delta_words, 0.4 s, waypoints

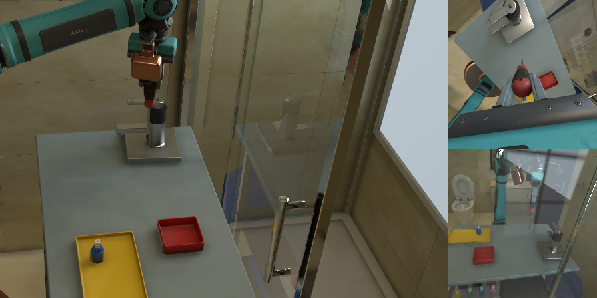R -82 941 1570, 0 100 -1, 100 0 -8, 31. Base. Camera 2104, 6 58 81, 99 -11 0

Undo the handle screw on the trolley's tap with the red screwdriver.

R right 12 up 48 away 121 cw 8 close 9 B500500500
